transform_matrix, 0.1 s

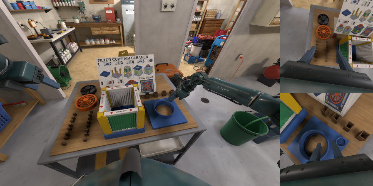R 561 -234 102, 26 44 -86, 85 -53 -1, 33. L 423 320 330, 54 -2 -84, -1 -100 2, 70. Base. Head -4 41. Camera 113 -5 549, 75 -5 -66, -7 -100 0
right matrix: 0.457 0.850 0.261 0.561 0.729 -0.526 0.438 -0.234 0.510 -0.009 -0.860 0.102; gripper: 0.033
left matrix: 0.842 -0.015 0.540 0.423 -0.003 -1.000 -0.023 0.320 0.540 0.018 -0.841 0.330; gripper: 0.070
base: 0.000 0.000 0.000
head: -0.067 0.720

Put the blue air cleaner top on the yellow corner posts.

right matrix: 0.450 0.855 0.257 0.562 0.733 -0.518 0.441 -0.233 0.510 -0.010 -0.860 0.098; gripper: 0.030
left matrix: 0.842 -0.013 0.539 0.423 -0.003 -1.000 -0.021 0.319 0.539 0.016 -0.842 0.330
